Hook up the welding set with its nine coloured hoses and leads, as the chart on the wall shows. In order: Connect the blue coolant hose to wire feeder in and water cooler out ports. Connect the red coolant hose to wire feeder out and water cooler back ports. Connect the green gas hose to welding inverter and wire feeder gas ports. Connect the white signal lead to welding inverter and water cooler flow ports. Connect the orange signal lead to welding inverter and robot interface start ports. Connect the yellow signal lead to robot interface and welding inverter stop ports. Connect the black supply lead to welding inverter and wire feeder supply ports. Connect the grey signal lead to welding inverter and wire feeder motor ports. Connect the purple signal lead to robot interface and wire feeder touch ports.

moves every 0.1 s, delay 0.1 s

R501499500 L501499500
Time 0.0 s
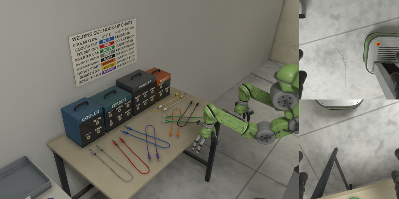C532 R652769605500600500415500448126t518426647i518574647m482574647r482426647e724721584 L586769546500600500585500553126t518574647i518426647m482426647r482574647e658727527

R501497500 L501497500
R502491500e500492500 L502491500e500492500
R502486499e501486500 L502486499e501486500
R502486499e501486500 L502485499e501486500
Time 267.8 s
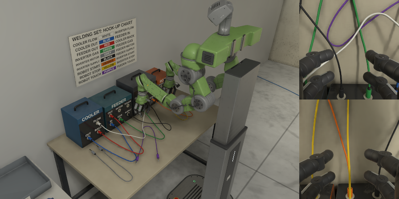C532 R539768684499600499434499425043t519470646i518530646m482530646r482470646e607723651 L490768629499600500434499425044t519530647i518470646m482470647r482530647e548718579

B504546501
B505552501
B506557501
B506560501
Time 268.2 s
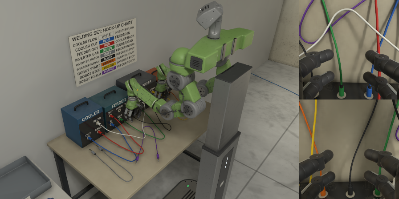C532 R523768669500600500434499425043t519470646i518530646m482530646r482470646e592723638 L474768613500600500434500425044t519530647i518470646m482470647r482530647e533718565

B506561501
B506562501
B506562501
B506561501
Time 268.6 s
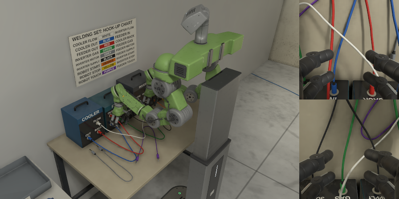C532 R502768650500600500434500425043t519470646i518530646m482530646r482470646e573723620 L453768595500600500434500425044t519530647i518470646m482470647r482530647e514718547

B506558501
B505553501
R502500501500500500500 B505549501
B504543501
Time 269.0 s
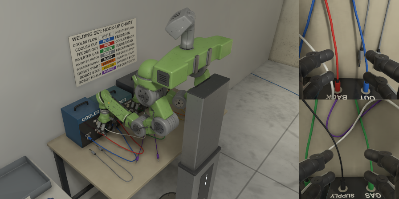C532 R484768633500600500435500424043t519470646i518530646m482530646r482470646e554723603 L435768577500600500434500425044t519530647i518470646m482470647r482530647e495718530

B504536500
B503528500
B502520500
B501512500
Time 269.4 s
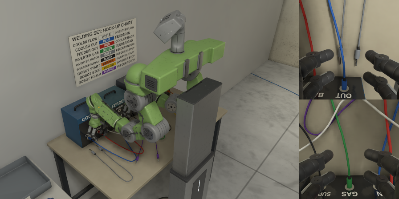C532 R473768623500600500435500424043t519470646i518530646m482530646r482470646e542723592 L424768567500600500434500425044t519530647i518470646m482470647r482530647e484718519

hold
hold
hold
hold
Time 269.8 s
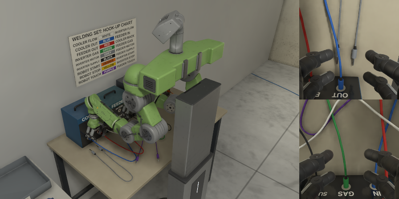C532 R472768622500600500435500424043t519470646i518530646m482530646r482470646e540723590 L423768566500600500434500425044t519530647i518470646m482470647r482530647e481718517

hold
hold
R493499489 L494499490
R486500480500501500500 L487498481500501500500
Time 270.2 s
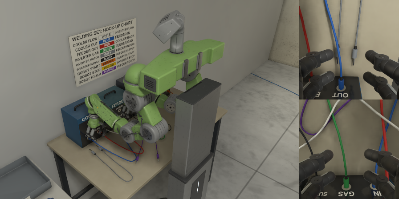C532 R472768622500600500435500424043t519470646i518530646m482530646r482470646e540723590 L423768566500600500434500425044t519530647i518470646m482470647r482530647e481718517

R478500469500502500500 L479497470500502500500
R472500461500502500500 L473497462500503500500
R469500457500502500500 L471497458500503500500
R468500456500502501500 L470497457499503500500
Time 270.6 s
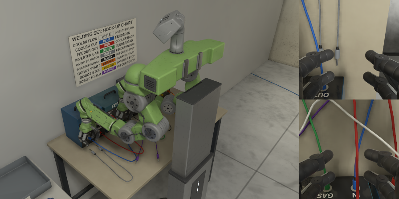C532 R461769608501600500433501426043t519470646i518530646m482530646r482470646e534724589 L413767553500600501432501427044t519530647i518470646m482470647r482530647e479718515

R468500456499502501500 L470496458499503501500
R469500456499502501500 L472496461499503501500
R469499456499502501500 L479497469
R469501456499502501500 L486498478500501501500
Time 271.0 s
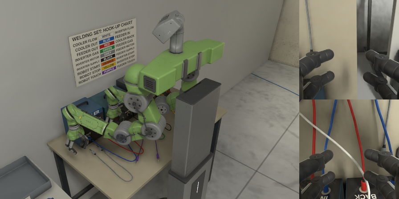C532 R446769589501600501431501428043t519470646i518530646m482530646r482470646e523723585 L400766536501600501429501430044t519530647i518470646m482470647r482530647e473718514

R470508459500502501500 L494499489
R474517463500502501500
R482531473 L501498500499500500500
R490541485
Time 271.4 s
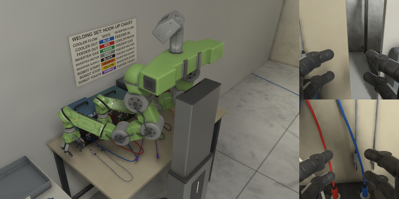C532 R433775572501600501429502430043t519470646i518530646m482530646r482470646e510721578 L397766531500600501428501430044t519530647i518470646m482470647r482530647e470718513

R496538493 L502499501
R499527497499501502500
R501514500
hold
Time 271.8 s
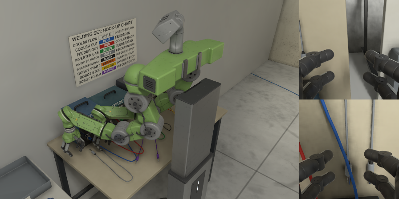C532 R431789569501600501428501431043t519470646i518530646m482530646r482470646e507724577 L397766531500600500428500430044t519530647i518470646m482470647r482530647e470718513

hold
R501500500
hold
R500499499t500502500i500497500m500498500r500502500
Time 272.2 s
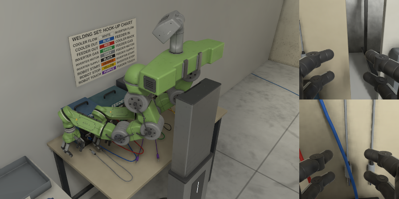C532 R431789569500600500428500431043t519470646i518530646m482530646r482470646e508724577 L397766531500600500428500430044t519530647i518470646m482470647r482530647e470718513

R494499493499499500500t500505500i500495500m500495500r500504500
R487500486499498500500r500504500
R483505482t500505500i500495500m500495500r500504500
R484512482t500504500i500496500m500496500r500504500
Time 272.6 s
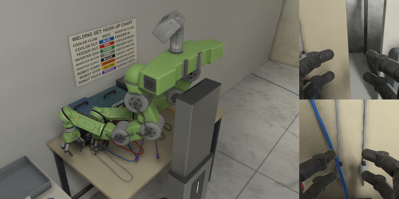C532 R427790565500600500429500429035t519475646i518525646m482526646r482474646e504722575 L397766531500600500428500430044t519530647i518470646m482470647r482530647e470718513

R491518489t500501500i500499500m500499500r500501500
R498520497t500506499i500491498m500491498r500509498
R503517505t500501500i500499500m500498500r500501500
R505510512t500504499i500494499m500494499r500506499
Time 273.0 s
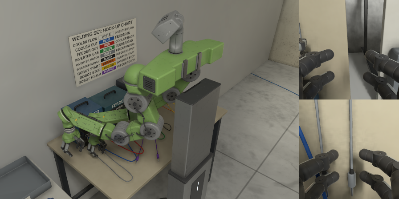C532 R423798561501600500429501429025t519479646i518520646m482521646r482479646e497718573 L396766531500600500428500430044t519530647i518470646m482470647r482530647e470718513

R506504520t500498501i500503501m500502501r500498501
R507501526r500499501
R508502526499500499500r500497501
R507504523498500498500t500499500r500498501
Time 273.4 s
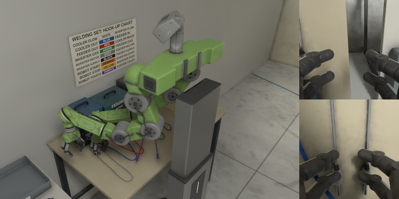C532 R425800570500600499429500429026t519479647i518521646m482521646r482480646e500721576 L397766531500600500428500430044t519530647i518470646m482470647r482530647e470718513

R505511514498500498500r500498501
R503517505
R502511501r500497501
hold
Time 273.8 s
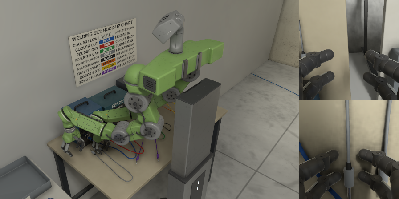C532 R426805575503600497429500429028t519478647i518522647m482521646r482480646e499721580 L397766531500600500428500430044t519530647i518470646m482470647r482530647e470718513

R503503500t500505500i500495500m500496501r500503501
hold
Rt500505500i500495500m500496500r500504500
Rt500505500i500495500m500494500r500505500
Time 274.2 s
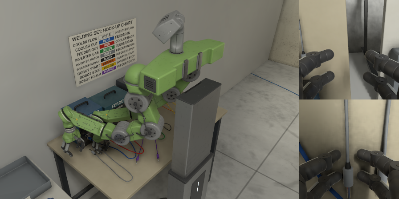C532 R426804575502600497429500429020t519482647i518518647m482519647r482481647e499720580 L397766531500600500428500430044t519530647i518470646m482470647r482530647e470718513

Rt500505500i500495500r500505500
Rt500505500i500495500m500495500
Rt500505500i500495500m500495500r500504500
Rt500505500i500495500m500495500r500505500
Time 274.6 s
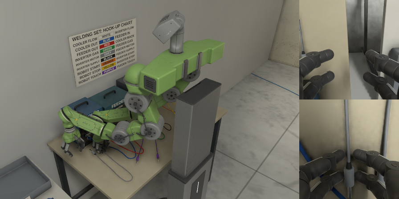C532 R426804575502600497429500429009t519488647i518513647m482515647r482484646e499721580 L397766531500600500428500430044t519530647i518470646m482470647r482530647e470718513

Rt500505500i500495500m500500499r500500501
Rt500505500i500495500m500501500r500499500
Rt500505500i500494500
Rt500506499i500493499r500499500
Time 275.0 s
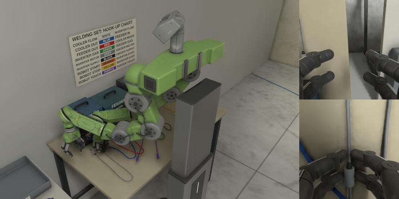C532 R426805575502600498429500429001t519492647i518509647m482515646r482485646e499721580 L397766531500600500428500430044t519530647i518470646m482470647r482530647e470718513

Rt500503499i500497499
Rt500514493i500482491m500484493r500516494
Rt500524486i500468480m500469484r500531484
Rt500531480i500458470m500461475r500539476
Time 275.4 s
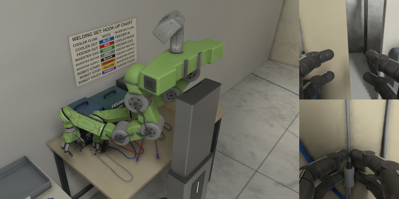C532 R426805575502600497429500429000t518493648i518509647m482513646r482486646e499720580 L397766531500600500428500430044t519530647i518470646m482470647r482530647e470718513

Ri500459470
hold
Ri500462472
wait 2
R502492498501500501500
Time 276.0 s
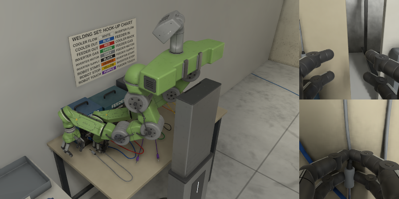C532 R426805575502600497429500429000t518495646i518506646m482512645r482487645e499720580 L397766531500600500428500430044t519530647i518470646m482470647r482530647e470718513

R501483495502500502500
R496483485
R493488475501500501500
R494480477
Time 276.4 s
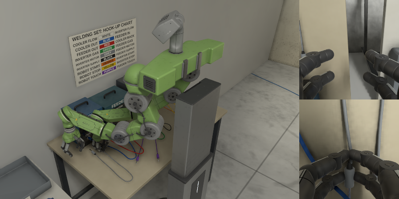C532 R426800572501600499429500430000t519495646i518506646m482512645r482487645e501722578 L397766531500600500428500430044t519530647i518470646m482470647r482530647e470718513

R497467486t500528482
R500459494
R502455499
R507455504500502500500e505491502
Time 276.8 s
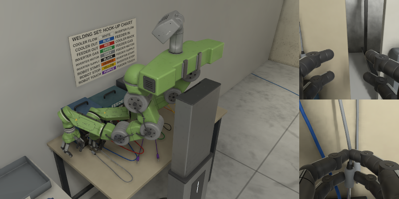C532 R423788565500600500429500430000t519495646i518506646m482512645r482487645e500719575 L396766531501600500428501430044t519530647i518470646m482470647r482530647e470718513

R514458508500506500500 L503499502
R528470514500511499500 L509501509e504505501
R540482520500516499500 L517504518
R545488524500519499500 L527508528
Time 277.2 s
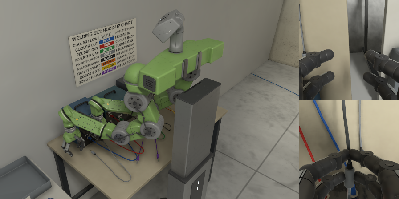C532 R429772569499600499423499436000t519495646i518506646m482512645r482487645e506719577 L398766533500600500428500430044t519530647i518470646m482470647r482530647e471719513

R547490525500520499500 L533511536
R547491524500520499500 L535518537500499500500
R544491523500519498500 L533525535
R536493519500516498500 L528533530
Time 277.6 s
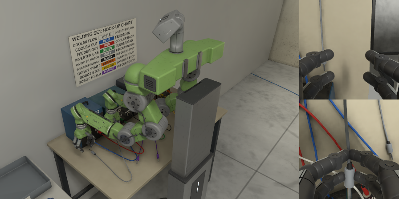C532 R448767578498600499408498460000t519495646i518506646m482512645r482487645e524725581 L411772547500600499429500430044t519530647i518470646m482470647r482530647e479721514

R526495514501512499500 L523538524
R515497507501507499500 L517533518501499500500
L511523511
L505512505
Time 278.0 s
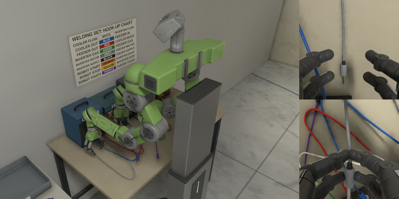C532 R460764584499600500403499477000t519495646i518506646m482512645r482487645e534726583 L421786558500600499430500429044t519530647i518470646m482470647r482530647e484726514

L502504501
hold
hold
hold
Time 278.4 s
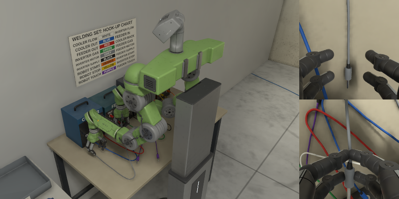C532 R460765584500600500403500478000t519495646i518506646m482512645r482487645e534726583 L422790559500600500430500429044t519530647i518470646m482470647r482530647e484727513

hold
L501499500
hold
hold
hold
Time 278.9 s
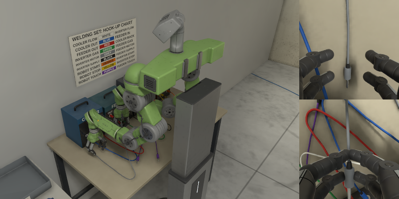C532 R460765584500600500403500478000t519496646i518505646m482512645r482487645e534726583 L422789559500600500430500429044t519530647i518470646m482470647r482530647e484727513

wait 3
L495509506499501499500t500498500i500502500m500502500r500498500
L490519513t500495500i500505500m500505500r500495500
L488525515499500499500
L490527512499501499500t500495500i500504500m500505500r500495500
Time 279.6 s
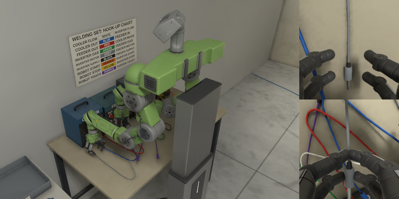C532 R460765584500600500403500478000t519496646i518505646m482512645r482487645e534726583 L419795563502600499429500429038t519527647i518473646m482472646r482528647e481727516

L494524507499501500500t500496500i500504500m500505500r500495500
L499520503t500493498i500509497m500510497r500490497
L502511500t500498500i500501500m500501500r500498500
L502503499t500495498i500507498m500507498r500493498
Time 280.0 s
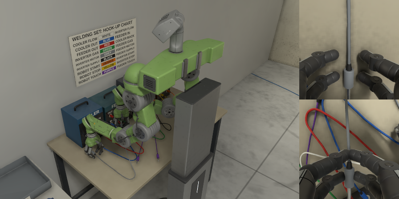C532 R460765584500600500403500478000t519496646i518505646m482512645r482487645e534726583 L416805565502600497429500430025t519521646i518479645m482480645r482520645e475729520

Lt500489497i500515496m500515496r500485496
Lt500479491i500529487m500528487r500472487
Lt500475488i500534481m500534481r500466481
Lt500481491i500526485m500534481r500466481
